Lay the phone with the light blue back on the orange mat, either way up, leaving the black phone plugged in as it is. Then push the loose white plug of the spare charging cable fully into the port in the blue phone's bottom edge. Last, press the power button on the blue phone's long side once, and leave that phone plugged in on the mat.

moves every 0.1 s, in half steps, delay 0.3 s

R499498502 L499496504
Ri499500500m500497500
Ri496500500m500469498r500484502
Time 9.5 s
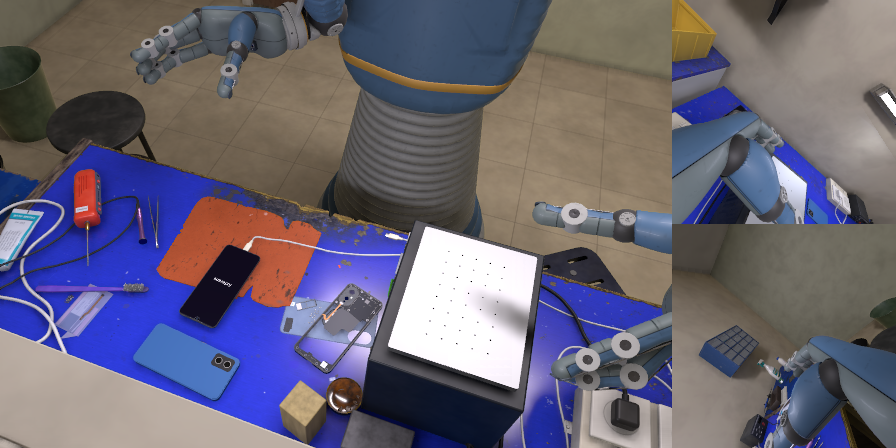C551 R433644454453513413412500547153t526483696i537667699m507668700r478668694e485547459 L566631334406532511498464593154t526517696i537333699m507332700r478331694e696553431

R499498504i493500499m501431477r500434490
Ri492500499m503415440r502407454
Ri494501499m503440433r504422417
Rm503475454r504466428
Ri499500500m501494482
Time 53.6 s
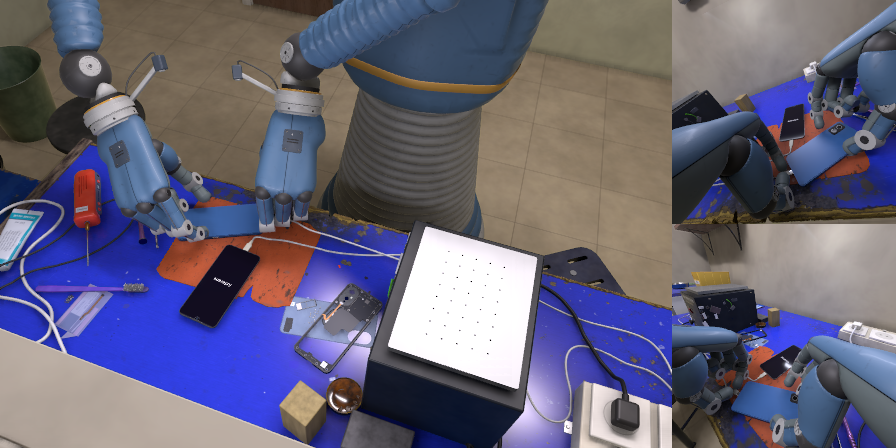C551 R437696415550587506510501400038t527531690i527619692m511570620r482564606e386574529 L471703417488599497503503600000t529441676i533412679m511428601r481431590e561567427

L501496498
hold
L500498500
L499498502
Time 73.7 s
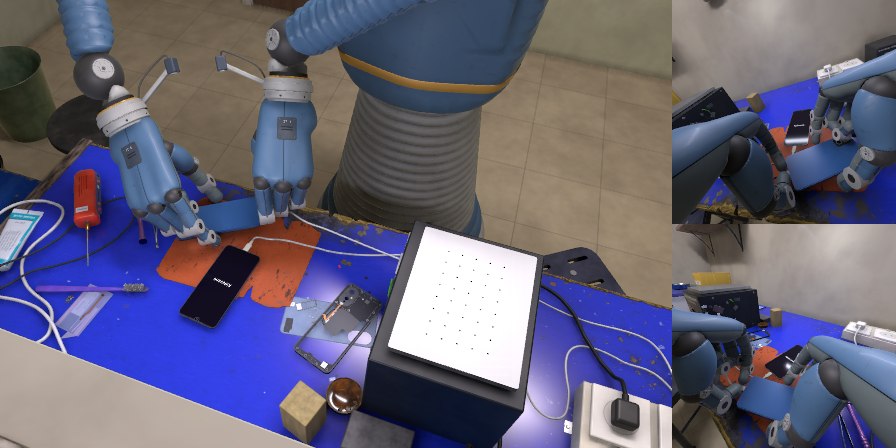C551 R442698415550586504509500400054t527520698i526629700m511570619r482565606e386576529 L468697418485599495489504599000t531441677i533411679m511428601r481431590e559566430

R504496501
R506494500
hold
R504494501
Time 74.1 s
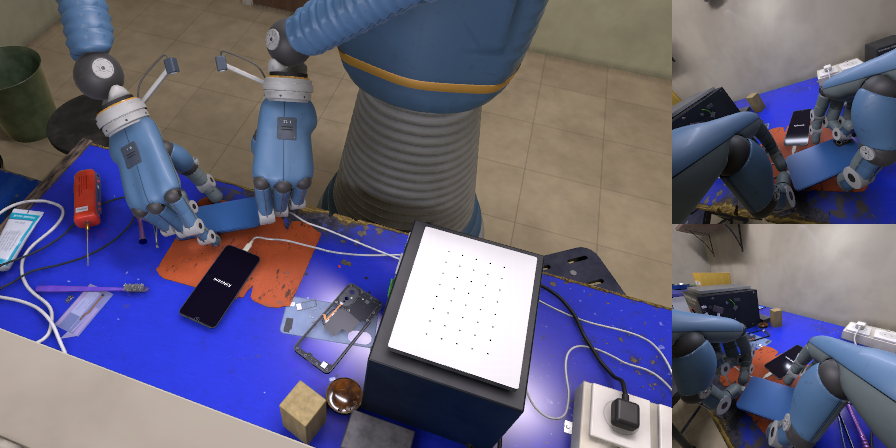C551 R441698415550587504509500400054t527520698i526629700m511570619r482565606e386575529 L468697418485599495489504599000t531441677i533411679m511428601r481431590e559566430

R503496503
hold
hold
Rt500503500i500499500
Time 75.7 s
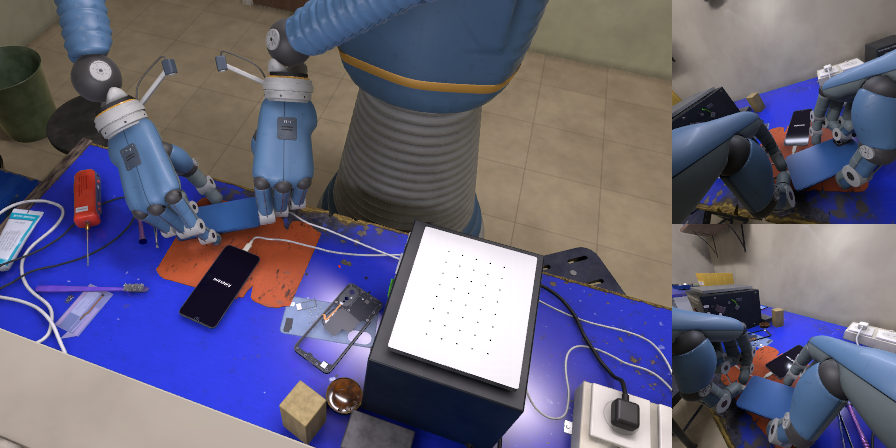C551 R441698415550586505511500401047t528524698i527625700m511570619r482565606e386577528 L468697418485599495489504599000t531441677i533411679m511428601r481431590e559566430

Rt499505496i500498499
Rt499509502i501492503m500500498r500500498 L504496501
Rt500516503i502482502m500499495r500500495
Rt501524500i503476498m500499495
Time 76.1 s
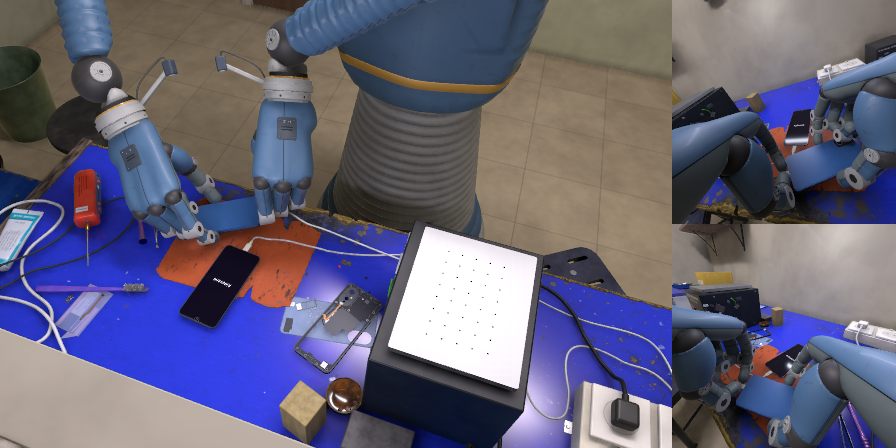C551 R441699415550586506511500401045t528526694i527623694m511570619r482565606e386577528 L468697418485599495489503599000t531441676i533411679m511428601r481431590e558566430

R503500503t501524497i503476496m500500495r500500495
Rt501526496i503477494m500500495r500500495 L502494501
Rm500500495
Rm500500495r500501496
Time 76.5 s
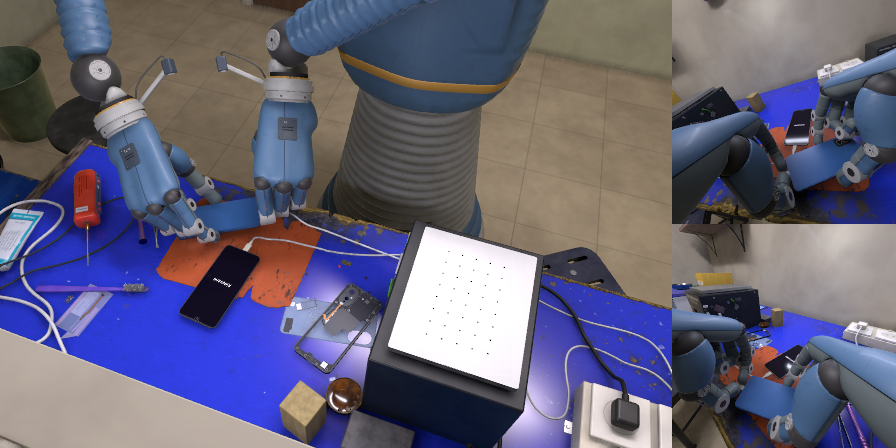C551 R441698415550586505511500401042t528526698i527621698m511569614r482565602e386576529 L469697418485599495489504599000t530441676i533411679m511428601r481431590e559566430

Ri503478495m500500495r500501496
Rm500500495r500501496
Rt500519498i502484497m500500497
R503500503499500502500t500507499i501494499m500500501r500500501
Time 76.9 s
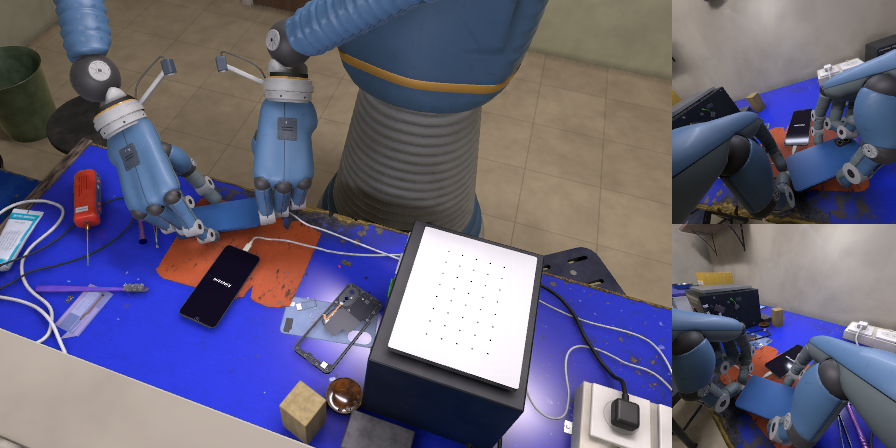C551 R441698415550586506511500401042t528526698i527620697m511569608r482565596e386576528 L468697418485599495489504599000t530441676i533411679m511428601r481431590e559566430

R503498503t500499501i500501502m500500503r500499503
R503496503t500498501i500502503m500500503
R506492502t500497500i500502502r500500501
R506488502t500496500i500503501 L504498501
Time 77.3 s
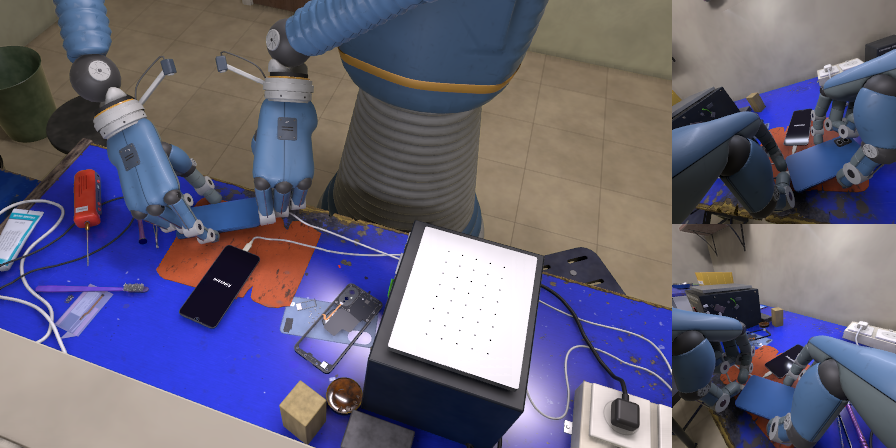C551 R441698415550587506511500401044t529525698i527622698m511569606r482566595e386576528 L468697418485599495489504599000t530441676i533411679m511428601r481431590e559566430

R504484501t499494499i500507500m500500506r500500505 L504502501500500503500
R500476500t498496500m500500509r500499508 L506506502
R496470502t498498500m500501509r500499508 L506510502500502506500
R489464501t499500500m500501506r500500505 L506512502499502507500
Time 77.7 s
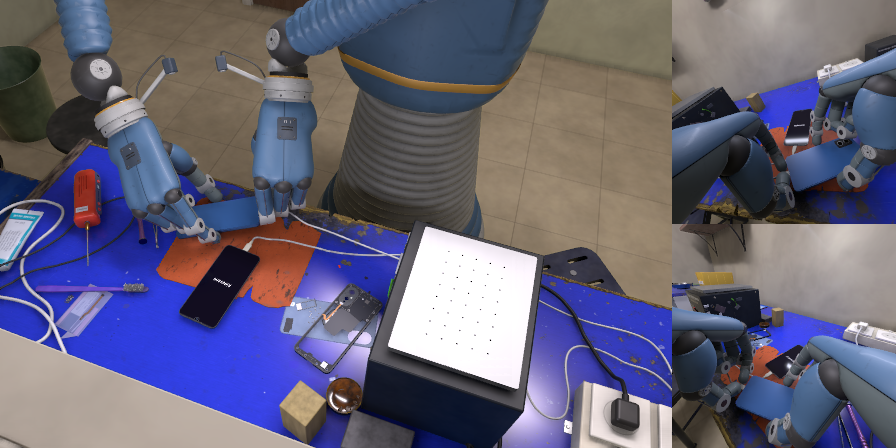C551 R441698415550587505511500401050t529521698i527625700m511569608r482565596e386576529 L468697418485599495489504599000t530441676i533411679m511428601r481431590e559566430

R482460500r500500503 L507514501498500509500
R474460497 L506514502499500507500
R469464497m500500501r500500501 L506514502499500507500
R473472498 L504512501500500506500
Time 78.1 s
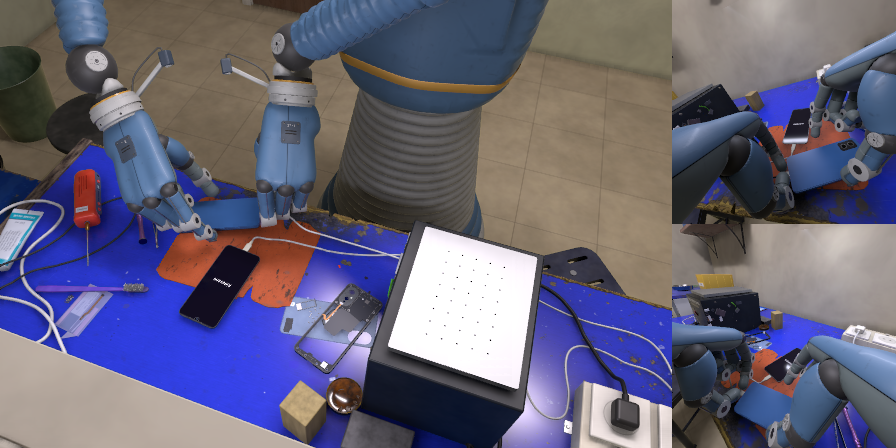C551 R440693415550587505511500401056t527518698i527630700m511570618r482565605e386573530 L469700418482598495489503599000t529441676i533411679m511428601r481431590e559567429

R480480499 L504510501499500504500
R490488499 L504506501499500504500
hold
hold
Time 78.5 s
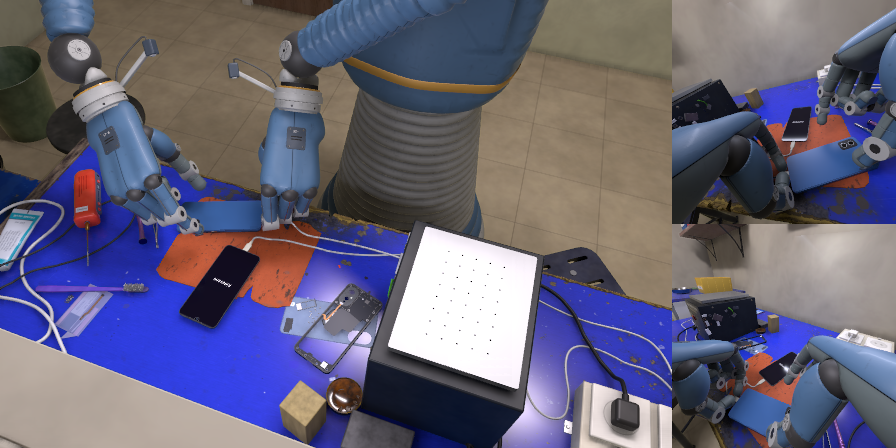C551 R435688415550587505511499401055t526519698i527630700m511570619r482565606e386570532 L469702418478597495489503599000t529441676i533411679m511428601r481431590e560569428

hold
hold
L504498501
L506498502
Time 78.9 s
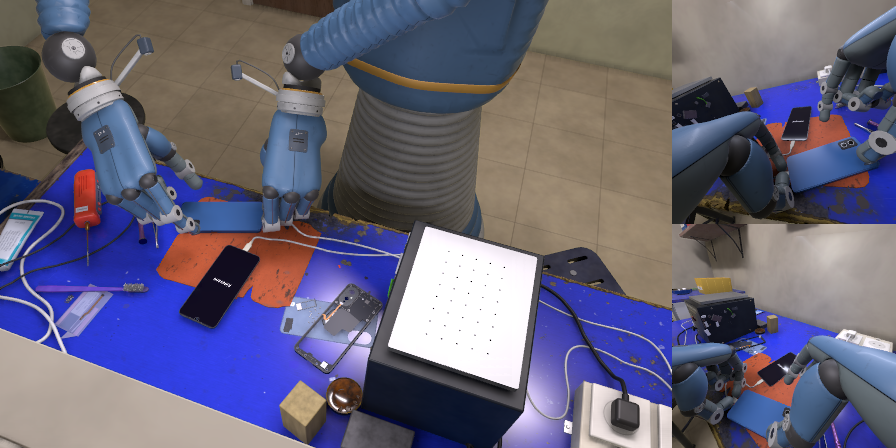C551 R434688414550587505511500401055t526519698i527630700m511570619r482565606e386570532 L469703418477597494489503599000t529441676i533411679m511428601r481431590e561570427

L509498502
L512498502
L512498502
L510496501
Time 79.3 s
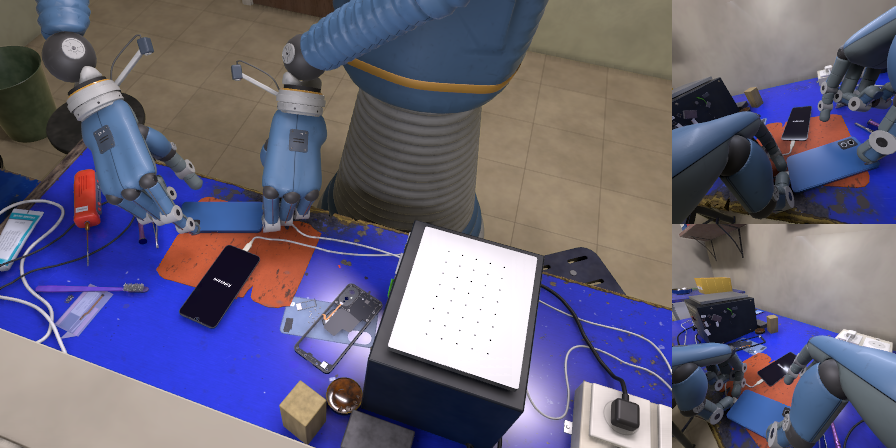C551 R434688414550587505511500401055t526519698i527630700m511570619r482565606e386570532 L469703418477597494489503599000t529441676i533411679m511428601r481431590e561570427

L507496501
hold
hold
hold
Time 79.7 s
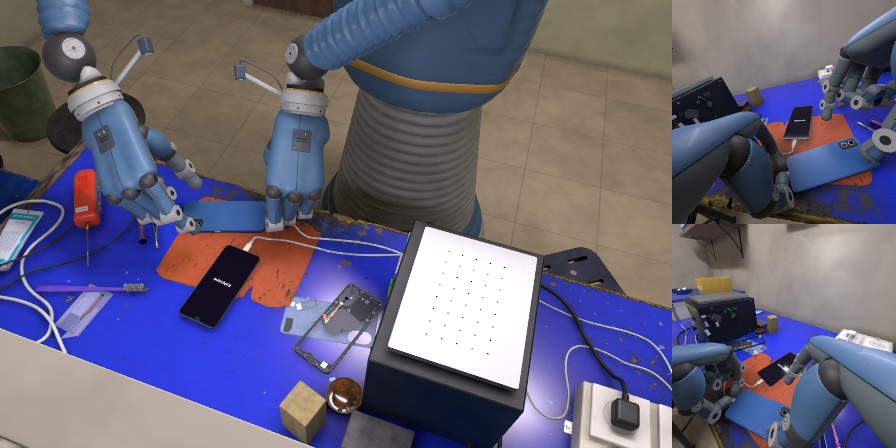C551 R434688414550587505511500401055t526519698i527630700m511570619r482565606e386570532 L471703418477597494489503599000t529441676i533411679m511428601r481431590e561569427

Lt501496499i501504498
Lt500499500i500501500
Lt500501500i500499500
Lt500503500i500497500
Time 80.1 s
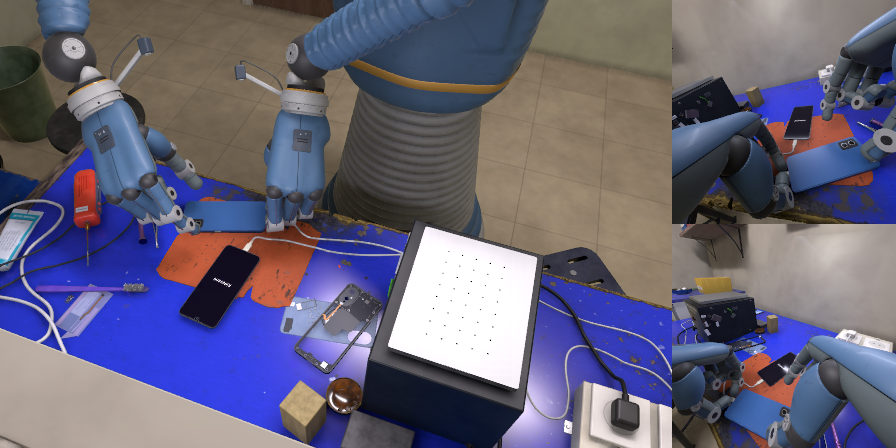C551 R434688414550587505511500401055t526519698i527630700m511570619r482565606e386570532 L471703418477597494489503599000t529441676i533411679m511428601r481431590e561569427

Lt500505500i499495500
Lt500510500i498489500m500501506r500502505
Lt500506500m500502511r500502508
Lm500503512r500501510
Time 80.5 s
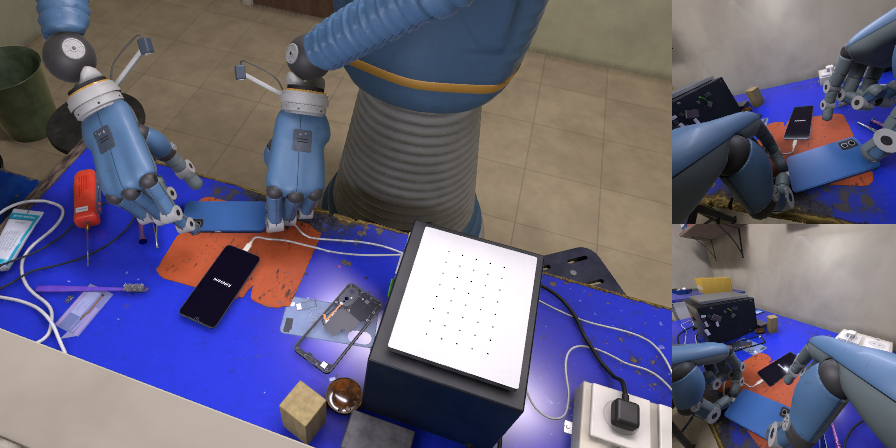C551 R434688414550587505511500401055t526519698i527630700m511570619r482565606e386570532 L471703418477597494489503599000t529443676i533409679m511428601r481431590e561569427

Lt500501500m500500510r500501509
Li500500499m500500504r500502508
Lm500500504
Lm500500503r500501503
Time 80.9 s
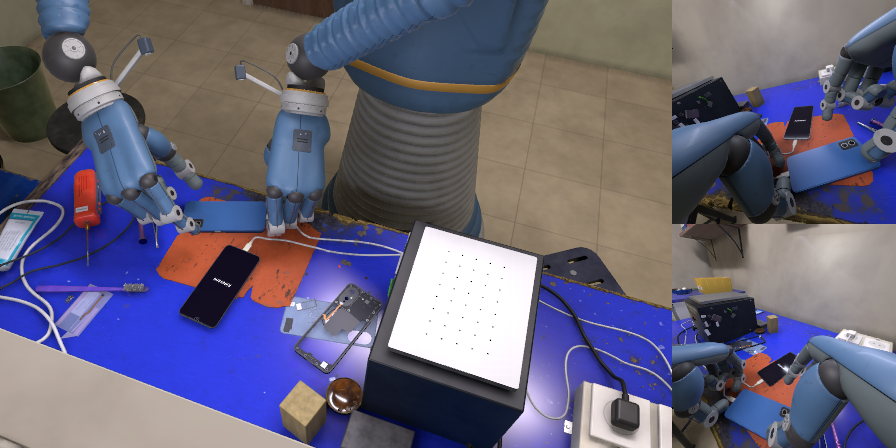C551 R434688414550587505511500401055t526519698i527630700m511570619r482565606e386570532 L471703418477597494489503599009t529450676i531399679m511431613r481433599e561569427

Lm500499503
hold
hold
hold
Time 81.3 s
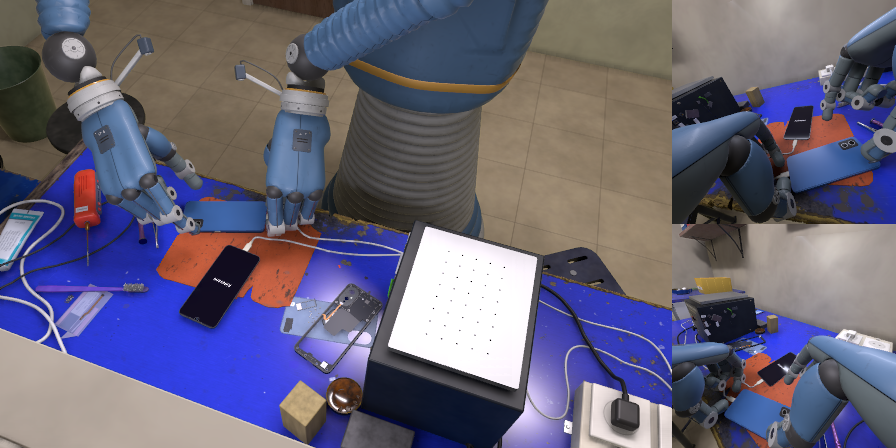C551 R434688414550587505511500401055t526519698i527630700m511570619r482565606e386570532 L471703418477597494489503599010t529451676i532399678m511431618r481435606e561569427

hold
L503494503
L504490501
L504482501
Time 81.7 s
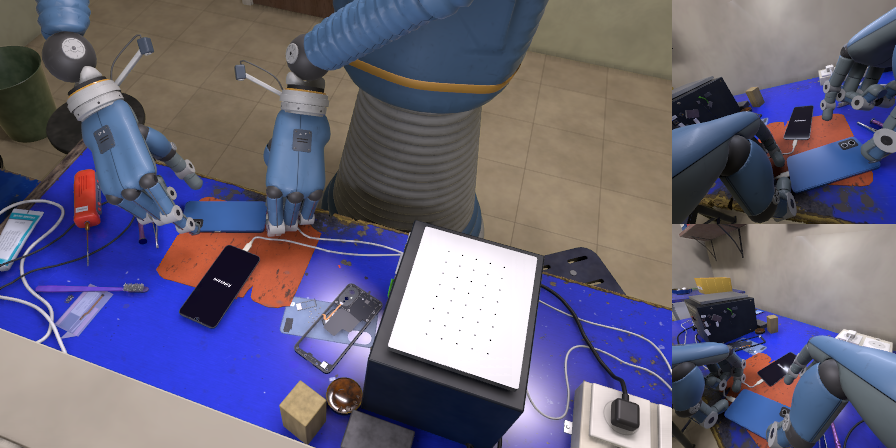C551 R434688414550587505511500401055t526519698i527630700m511570619r482565606e386570532 L471703418477597494489503599010t529451676i532399678m511430619r481435606e561569427

L508474499500502503500
L514464502501504508500
L523454501503506513500e546474473
L531446500503510518500e564470465
